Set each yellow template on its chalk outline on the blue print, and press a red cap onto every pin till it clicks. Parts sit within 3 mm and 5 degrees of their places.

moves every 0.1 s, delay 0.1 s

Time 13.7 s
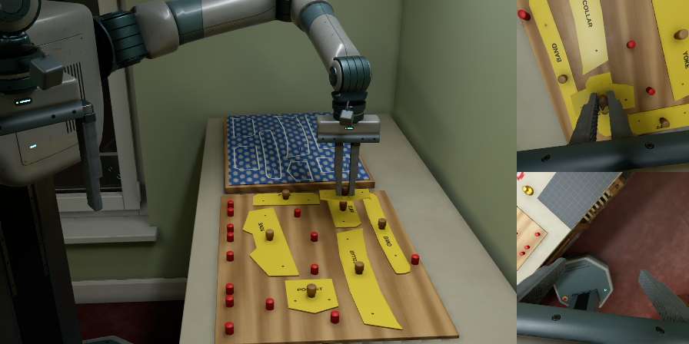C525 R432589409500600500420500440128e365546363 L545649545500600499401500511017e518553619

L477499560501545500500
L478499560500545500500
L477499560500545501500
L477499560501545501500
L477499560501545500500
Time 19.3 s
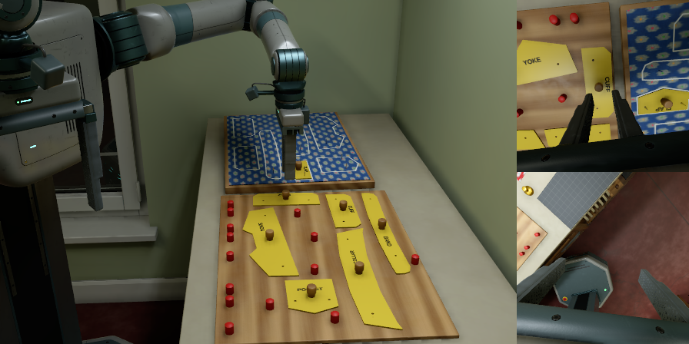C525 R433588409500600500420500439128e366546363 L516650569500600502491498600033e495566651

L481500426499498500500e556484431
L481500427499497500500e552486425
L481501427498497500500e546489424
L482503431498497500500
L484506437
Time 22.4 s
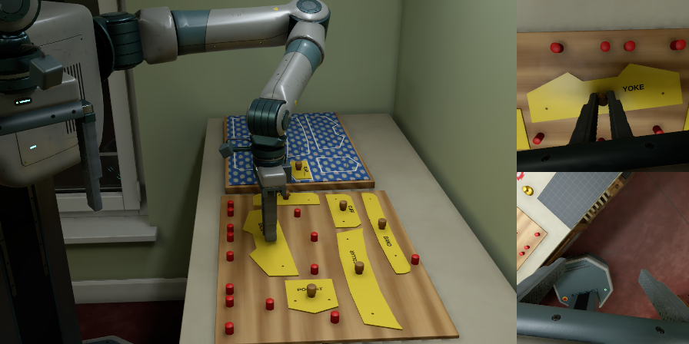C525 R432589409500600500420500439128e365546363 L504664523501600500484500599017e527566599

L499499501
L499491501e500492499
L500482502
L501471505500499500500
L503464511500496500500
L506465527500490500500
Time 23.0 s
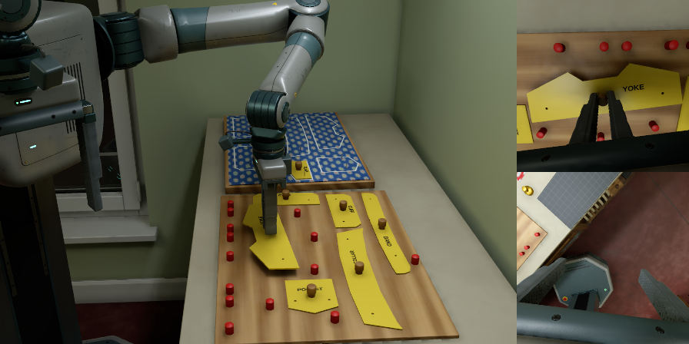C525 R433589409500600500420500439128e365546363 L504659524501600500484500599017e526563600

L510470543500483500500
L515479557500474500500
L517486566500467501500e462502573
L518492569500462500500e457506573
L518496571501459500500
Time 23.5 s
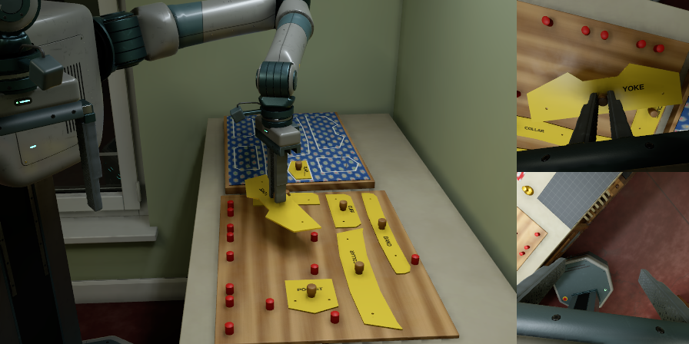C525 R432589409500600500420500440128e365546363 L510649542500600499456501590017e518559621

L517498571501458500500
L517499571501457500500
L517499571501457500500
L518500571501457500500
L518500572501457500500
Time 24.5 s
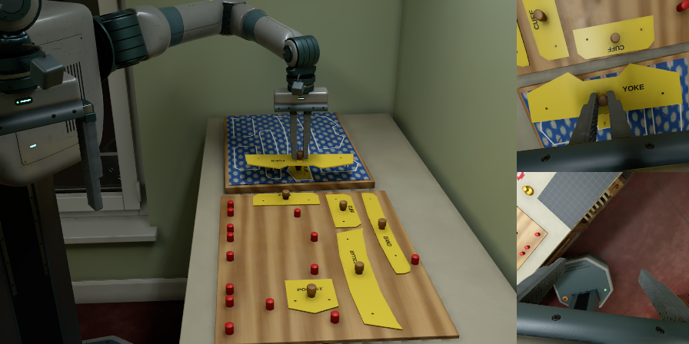C525 R433589409500600500420500440128e365546363 L526649597500600500400500495017e477571664

L518499571501457500500
L517499571501457500500e470511512
L517499570501457500500e475512509
L517498570501457499500
L518499570501457499500
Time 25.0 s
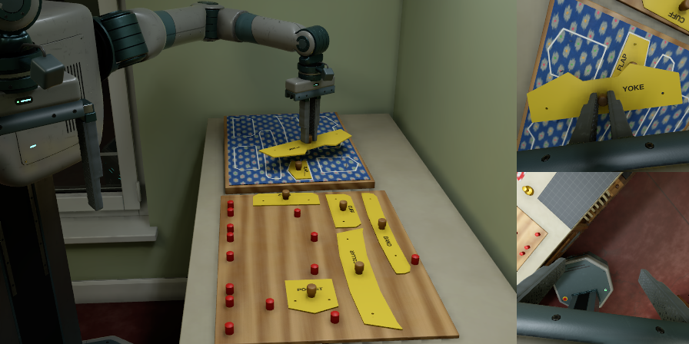C525 R433588409500600500420500439128e366546363 L534649624499600500419499441017e463577671

L518499571501457499500
L518499571501457500500
L518498571501457500500e499502500
L518499570501459500500
L518501569501461499500
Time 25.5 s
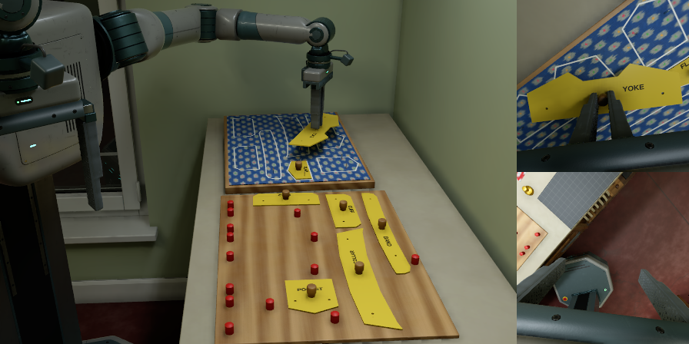C525 R433589409500600500420500439128e366546363 L541649652499600500466499406017e459578672

L516504563501467499500
L514507555501474499500
L511510541501484499500
L507512526502491500500
L504509513
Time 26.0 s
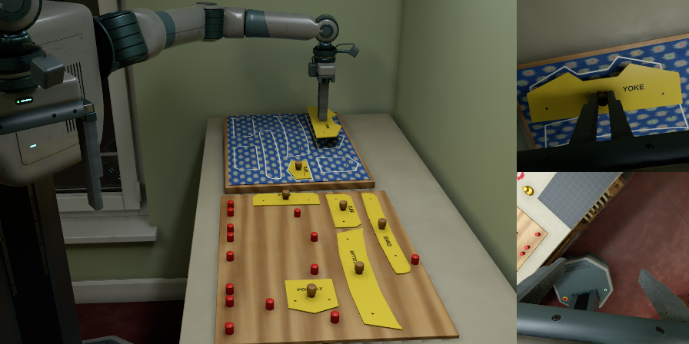C525 R433588409500600500420500439128e366546363 L548652674499600499504499400017e463577671

hold
hold
L500499500500500499500
L499498500
hold
L499498499
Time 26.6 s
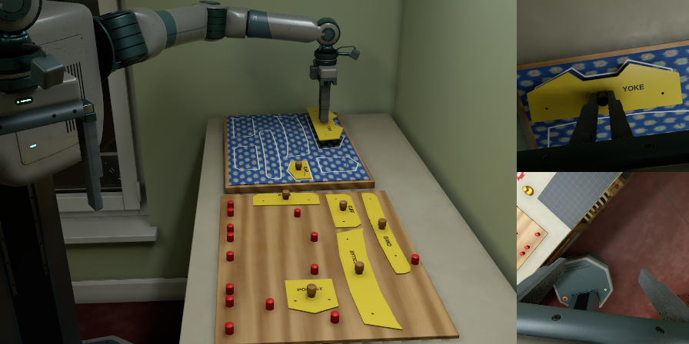C525 R433588409500600500420500440128e366546363 L549654676500600501506501400017e464576670

L499501499
L500504498e502502499
L500507499e503504498
L500509499e505504498
L499510499e502501499
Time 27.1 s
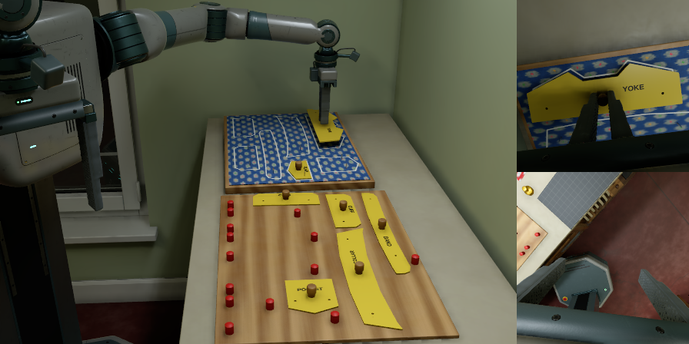C525 R433588409500600500420500439128e366547363 L549656676500600500506500400017e465577670

L498511499
L498509500
L499507500
hold
hold
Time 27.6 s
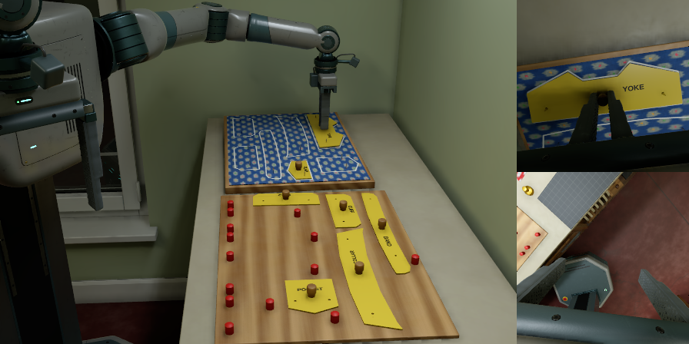C525 R433588409500600500420500440128e366547363 L549660676500600500506500400017e465577670

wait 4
L499499499500500500500
hold
L498498499
hold
hold
hold
L499499499500500500510
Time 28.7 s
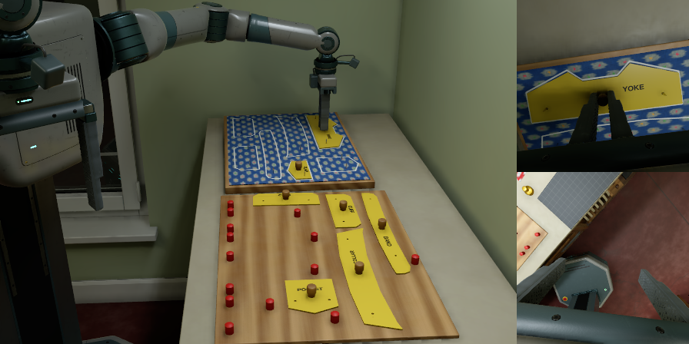C525 R433588409500600500420500439128e366547363 L549661676500600500506500400017e465577670

L499499499500500500508
hold
hold
L499497500
L499489500
L499481498500500500507
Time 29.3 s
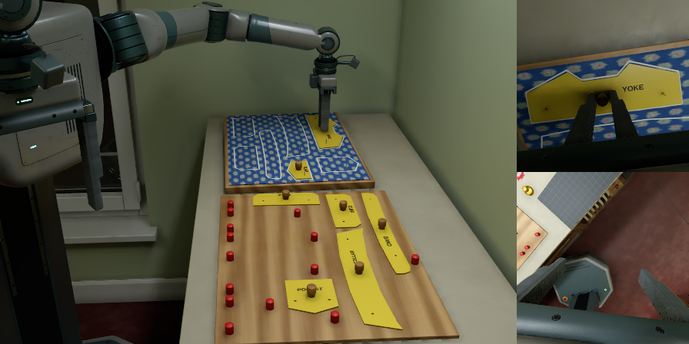C525 R433588409500600500420500440128e366547363 L549661676500600500506500400025e465577670

L500475491
L502473480500499500500
L504477461500498500500
L507483442500497500500
L510489425500497500500
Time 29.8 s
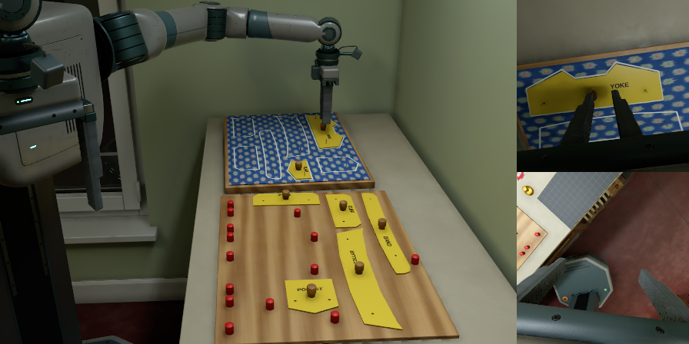C525 R433588409500600500420500440128e366547363 L549652669500600500507500400032e465577670

L511493415500496500500
L511496410499496500500
L511497407499496500500
L511498406499496500500
L511499406499495500500
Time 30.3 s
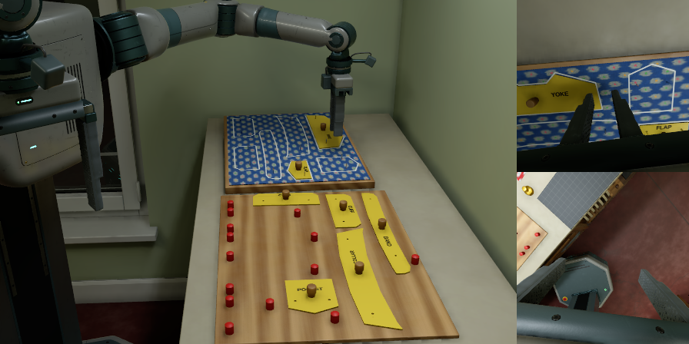C525 R433588409500600500420500440128e366547363 L554650636500600501512501401032e473573666

L511499406499495500500e549484469
Re500499500 L511499406499496500500e552481464
L511498406499496500500e554480458
L512498407499496499500e555480452
L512498407499495499500e554480447
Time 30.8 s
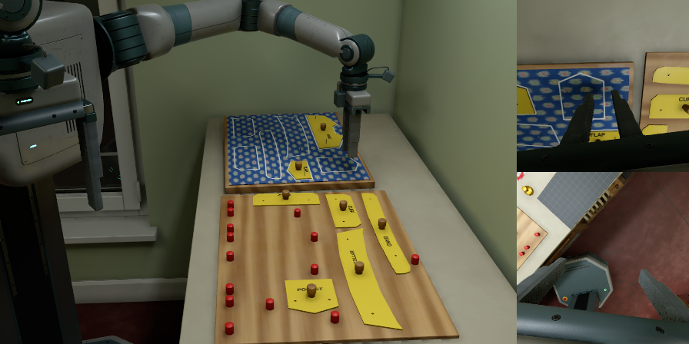C525 R433589409500600500420500440128e366546363 L558650599500600501518501402032e492566654

L511499407499495500500e553482442
L511499407499496500500e551484437
L511499407499496500500e549488432
L511500409500496499500e545491429
L511501411499496499500e540493428
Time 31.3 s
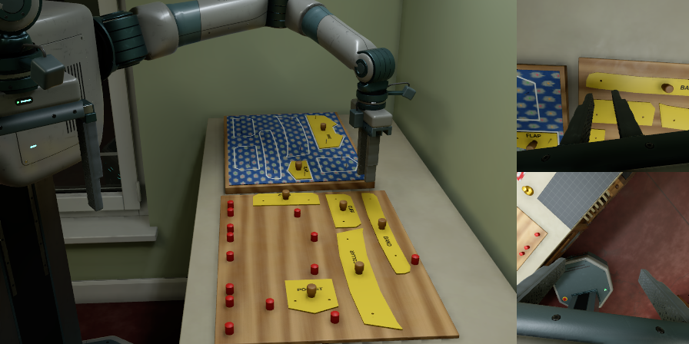C525 R433589409500600500420500439128e365546363 L563650563500600500524500403032e512559631

L509504421499496499500
L508507433499497500500
L505511452
L503512469
L501510485500499499500
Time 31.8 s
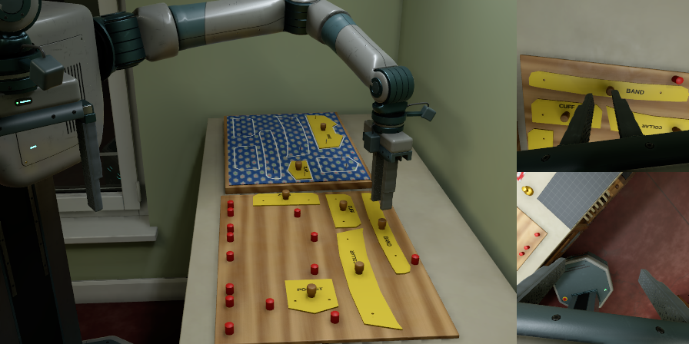C525 R433589409500600500420500439128e365546363 L566653535500600500528500404032e524558606

hold
hold
hold
hold
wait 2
L500499501
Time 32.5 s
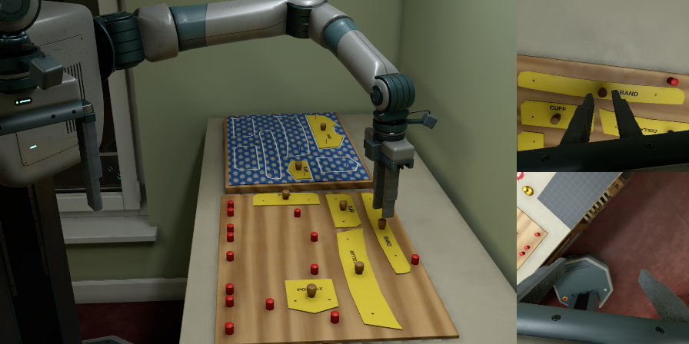C525 R433589409500600500420500440128e365546363 L566655533500600500529500404032e525559603

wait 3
L499507501
L499515501499500501500
L499521501
L499522501
L499518500
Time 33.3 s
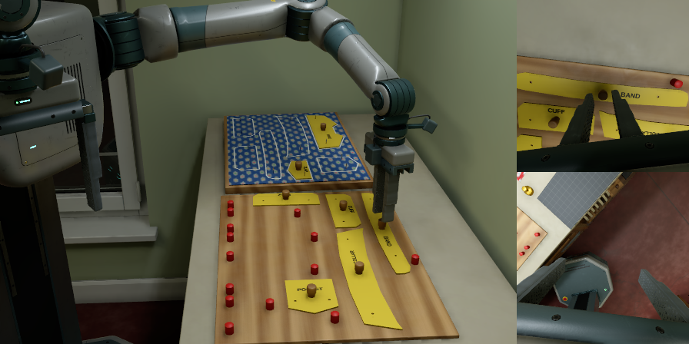C525 R432589409500600500420500439128e365546363 L566659533500600500529500404032e526562602

L499513500
L500507500
L499503501500500499468e502501495
L499501501e501499497
Le501499497
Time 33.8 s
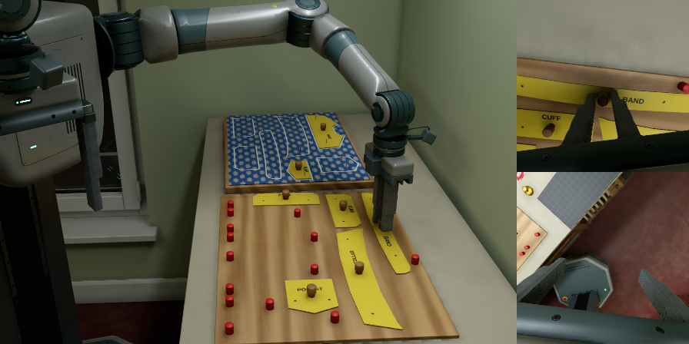C525 R433589409500600500420500439128e365546363 L566664533499600500529500404017e526564601

L499500500500500500500
L499499500
L499492500
L499482501
L498471504500502500500
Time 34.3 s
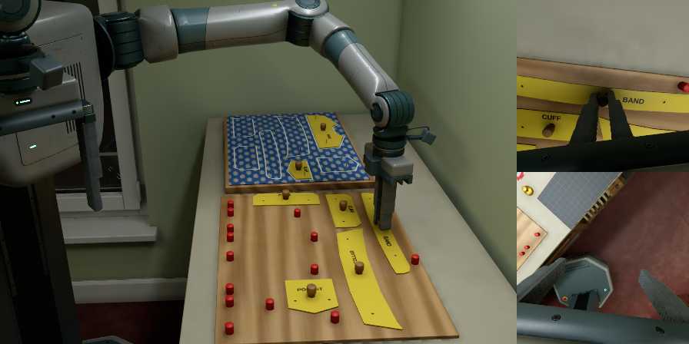C525 R433589409500600500420500440128e365546363 L566664533500600500529500404017e526564601

L494464509500504500500
L488465519500510500500e491484522
L481471530500517500500e486486533
L476479538500526500500
L473486543500533501500
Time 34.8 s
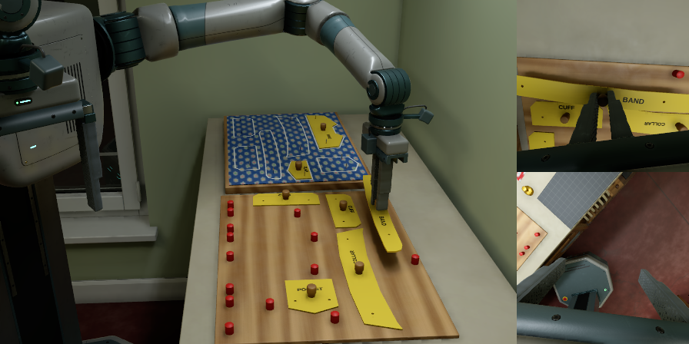C525 R433589409500600500420500439128e365546363 L564653538500600500521499402017e523558609

L473491545500539501500
L472495546500542501500
L472496546500544500500e474504543
L471498546501544500500
L471498546501544500500
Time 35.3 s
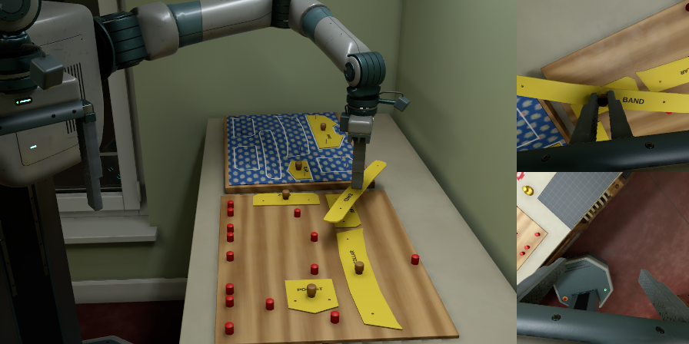C525 R433588409500600500420500440128e365546363 L554649555500600499471499404017e514559628

L471499546501544500500
L472499547500544500500
L472499546500545501500
L472499546500545501500
L472499546500545500500
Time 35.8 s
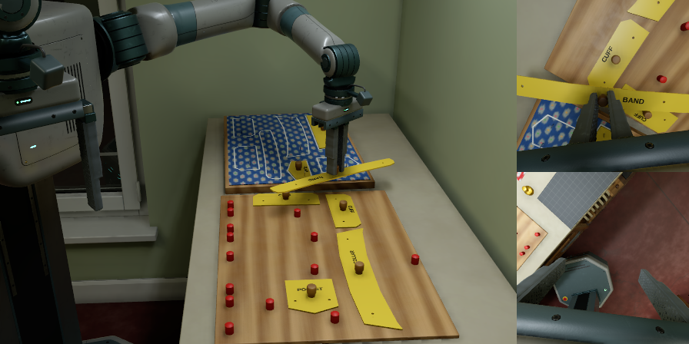C525 R433589409500600500420500440128e365546363 L543649573500600500422500438017e501563645

L471499546500545500500
L471499546500544500500
L471499546501544500500
L471499546501544500500
L472499546501545500500e450522527
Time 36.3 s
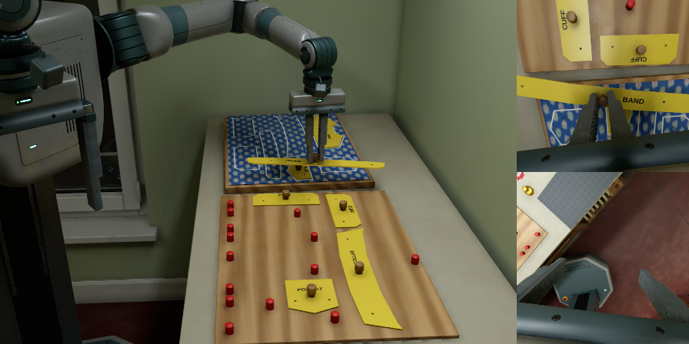C525 R433588409500600500420500440128e365546363 L533649592500600500400500493017e484569660

L472499546500545500500e449521525
L472499545500545500500e448524522
L471500546500545500500
L471499546501545500500
L471500546501544500500
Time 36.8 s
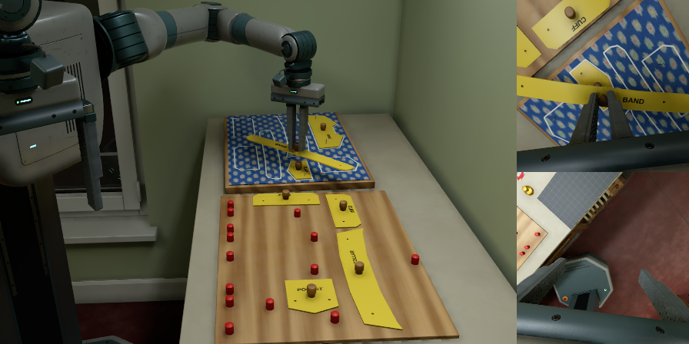C525 R433589409500600500420500440128e365546363 L523649610500600500414500551017e463578671

L471501546501543500500e448514512
L472502545500540500500e448513510
L473504544500534500500e452510507
L474507541500526500500e455508505
L480511531501517500500e467506503
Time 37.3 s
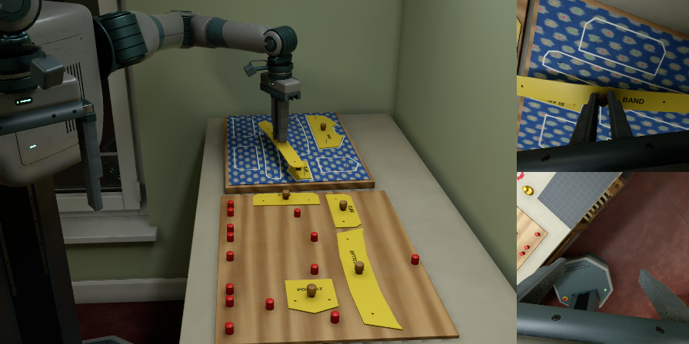C525 R433588409500600500420500440128e366546363 L513650628500600500454500589017e442583676

L486513521501510500500
L493510511
L496506505
hold
hold
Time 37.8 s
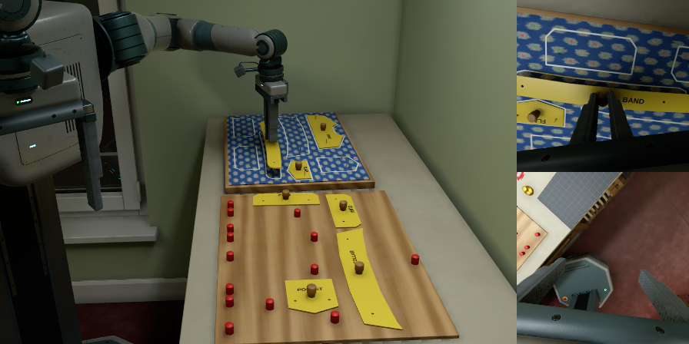C525 R433589409500600500420500440128e366546363 L508654636500600501469499595017e433585677

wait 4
L499498499
hold
hold
L499502499
L499505498
L499508498
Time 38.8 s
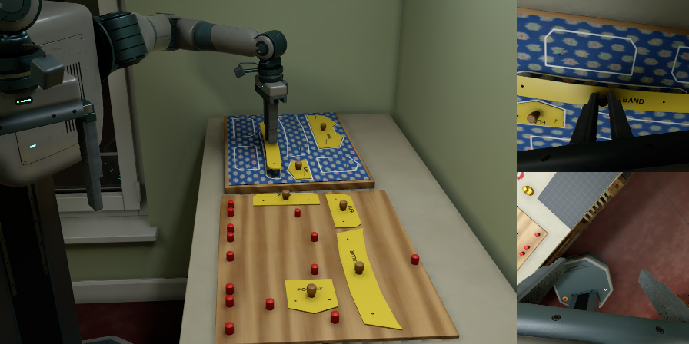C525 R433588409500600500420500439128e366546363 L507655636500600501469499595017e433585677

L498509499
L498510500
L499511500
L499510500e501504499
L499509499
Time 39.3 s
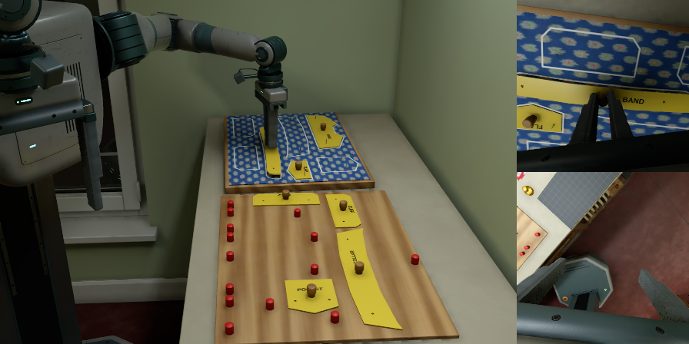C525 R433588409500600500420500439128e366546363 L507659636500600501469499595017e433585677

hold
L499502499499500500500
hold
hold
hold
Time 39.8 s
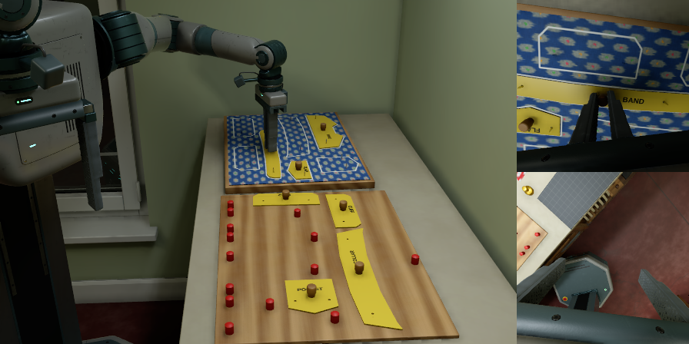C525 R433588409500600500420500439128e366546363 L507661636500600500469500595017e433586677

hold
L499499500500501500510
L499499500500501500508
L499499500
hold
L499495500
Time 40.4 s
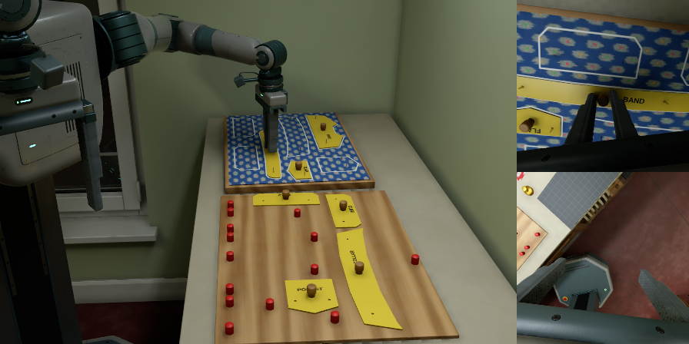C525 R433589409500600500420500440128e366546363 L507661636500600500469500595025e433586677

L499486500
L500479496500500500508
L502475489e509497500
L506476475500501500500e520497499
L512480458500502500500e538495496
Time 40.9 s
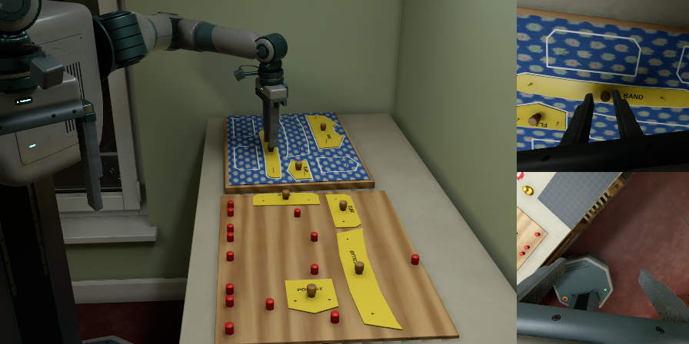C525 R433589409500600500420500440128e366546363 L508655634500600500470500595033e434585677

L517485441500503500500
L520491428500504500500
L522495420500505500500
L523497415499505500500
L523498414499505500500
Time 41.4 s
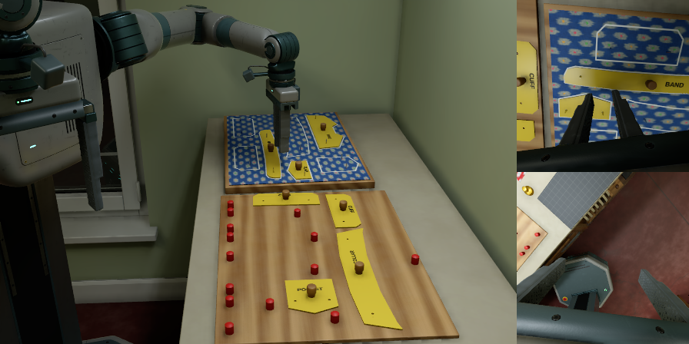C525 R433588409500600500420500440128e366546363 L515651610500600501474499597033e455580673

L523498413499505500500
L524499413499505500500
L524499413499505500500e586468438
L524499413499505500500e581470431
L524499413499505499500e575471424
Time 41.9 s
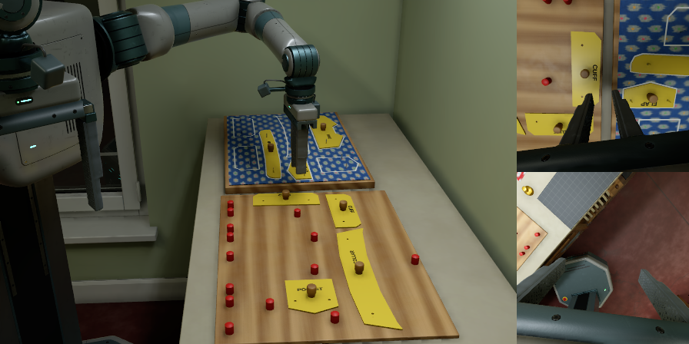C525 R433588409500600499420500439128e366546363 L524651576499600501481499598033e490567655

L524499413499505499500
L524499413499505499500
L524499413499505500500
L524498413499505500500e545488415
L524499413499505500500
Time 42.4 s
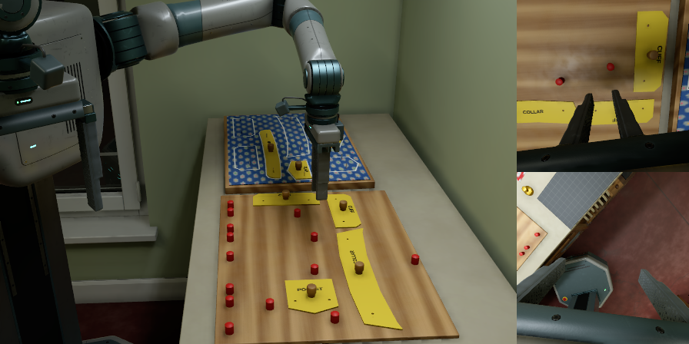C525 R433589409500600500420500439128e365546363 L533650542500600501487499599033e516558625

L524499413499505499500
L523500414499505499500
L522501417499505499500
L521503424499504499500e514504423
L518506434499504499500
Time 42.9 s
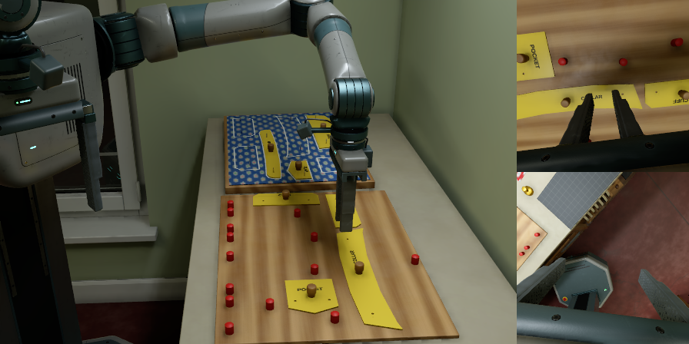C525 R433589409500600500420500440128e365546363 L542651508500600501494499600033e528556591

L514508449
L509512466
L506511482
L503508492
hold
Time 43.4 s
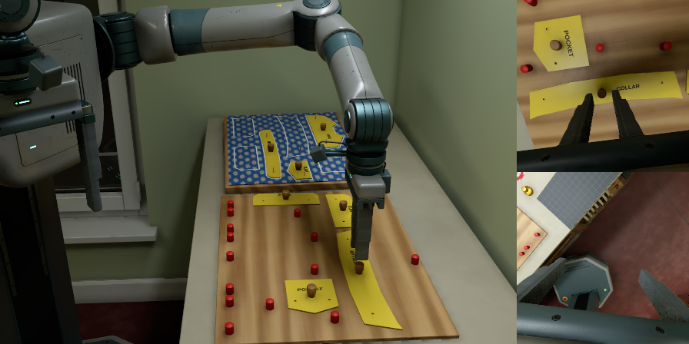C525 R432589408500600500420500439128e365546363 L546655491500600500497500600033e530559571

hold
hold
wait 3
L500499503
hold
hold
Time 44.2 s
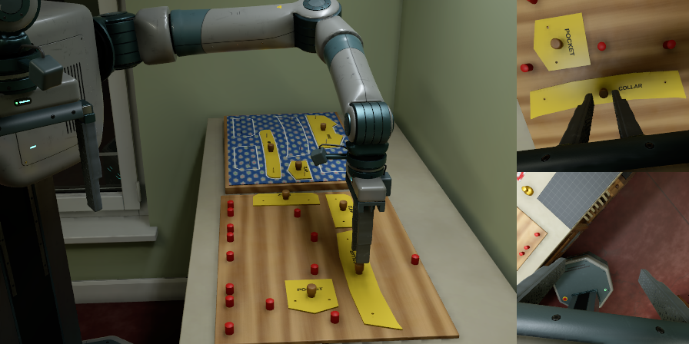C525 R432589409500600500420500440128e365546363 L547655491500600500497500600033e530560570

L499499501500501500500
hold
hold
hold
L499507501
L499515501500499500500
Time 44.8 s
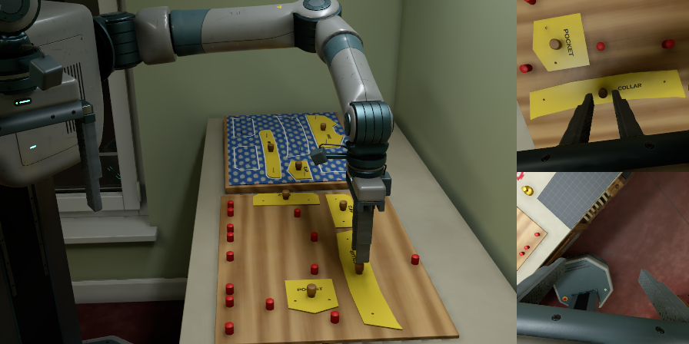C525 R432589409500600500420500439128e365546363 L547655491500600500498500600033e530560570

L499521501
L500522501
L500518501
L500513501
hold
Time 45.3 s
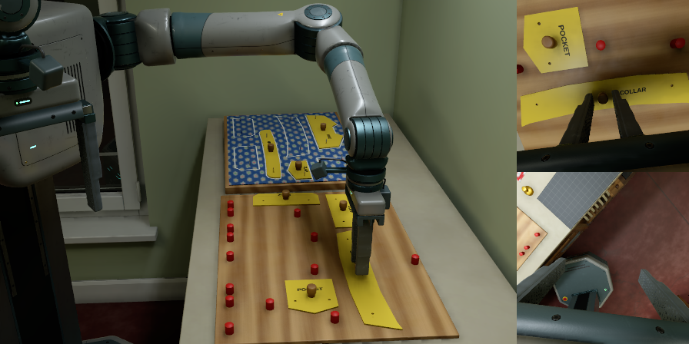C525 R433589409500600500420500439128e365546363 L547663491500600500497500600033e530564569

L499503501500500500468
hold
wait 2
L499498501
Re502501500 L499491501e500494498
L499482502e499488502
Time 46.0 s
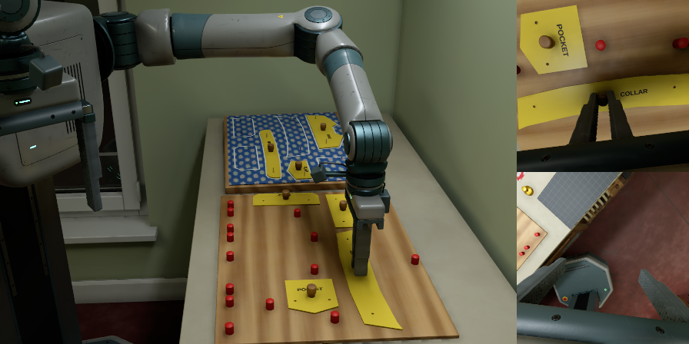C525 R432589409500600500420500439128e365546363 L547664491500600500497500600017e530566569

L499471505500498500500e499482506
L497464512500496500500e499481513
L496464528500489500500e497479531
L493470547500482501500e495482548
L491479565500473501500e492486561
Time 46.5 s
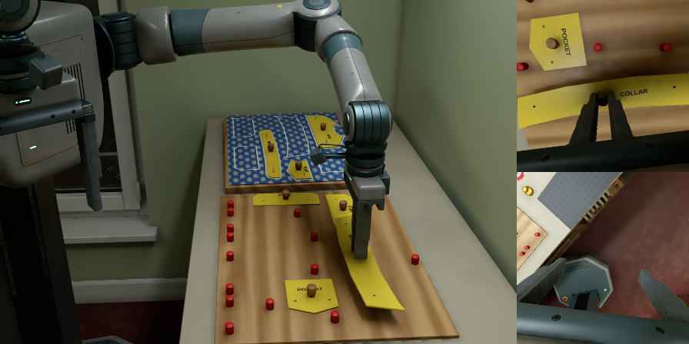C525 R432588408500600500420500439128e365546363 L546654494501600500493500600017e530559573

L490485576500466501500e487490573
L489492582500461501500e483495575
L488496584500458500500
L488498584501456500500
L487499584501455500500
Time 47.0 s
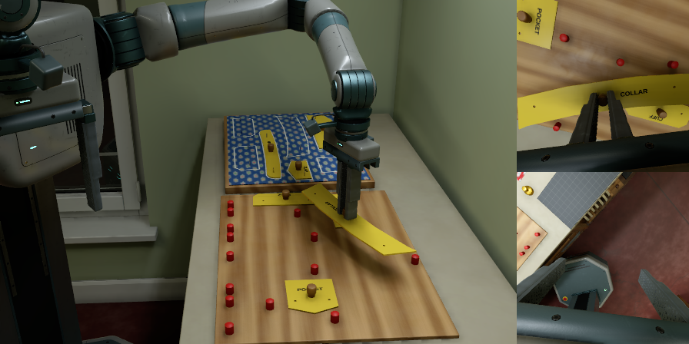C525 R432589409500600500420500439128e365546363 L544649522500600499451501587017e525555601

L487499584501455501500
L487499583500455501500e459511573
L487499584500455501500e454511570
L487499584500455500500
L487499584501455500500
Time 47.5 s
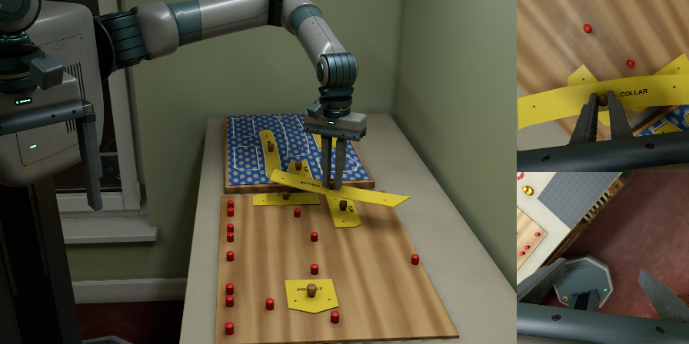C525 R433588409500600500420500440128e365546363 L540649555500600499410500543017e511558632

L487500583501455500500
L488500583501455501500
L488499583501455500500
L488499584501455500500
L487499584501455500500
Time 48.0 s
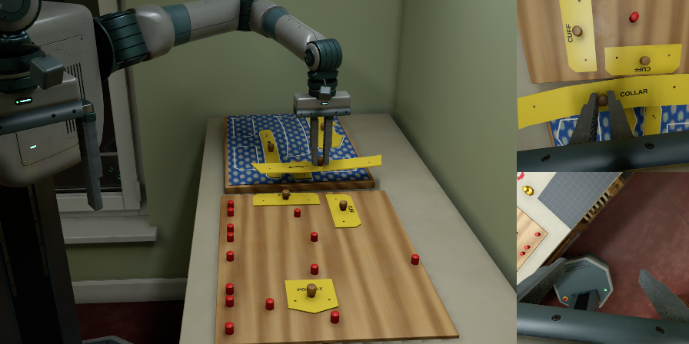C525 R433588409500600500420500440128e365546363 L536649587500600499401500483017e488568657

L487499584501456500500e437528532
L487499584501456500500
L487499583501455500500
L487500583501455500500
L487499583501455500500e452520513
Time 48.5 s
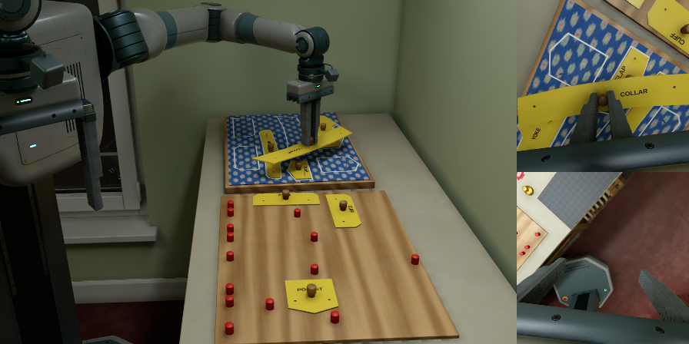C525 R433588409500600500420500440128e365546363 L533649620500600499429500430017e463578670

L487499583501456500500e459519509
L488500582500457500500
L488502580500460500500
L489505572501466500500
L491507560501474500500e484506502
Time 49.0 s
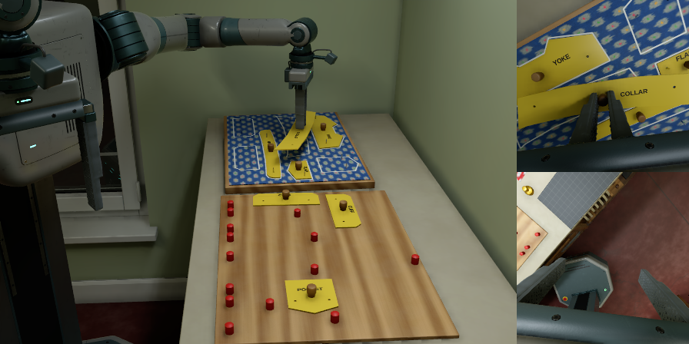C525 R433588409500600500420500440128e366546363 L529649652500600499481499402017e447585675

L493510543501483500500e490505501
L496512527501490500500e495505500
L497510514
hold
hold
